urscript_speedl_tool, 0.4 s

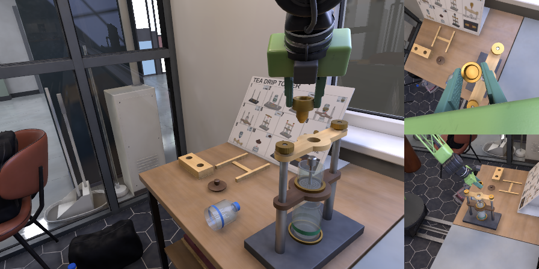R 181 135 461, 20 84 51, 93 0 -37, 37. Base. Camera 445, -3 37 93, 100 8 0

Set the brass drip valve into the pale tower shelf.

speedl(in_tool([-0.039, 0.054, -0.025, -0.01, 0.00, 0.02]), a=5)
rq_move(188)
set_base([0.000, 0.000, 0.000])
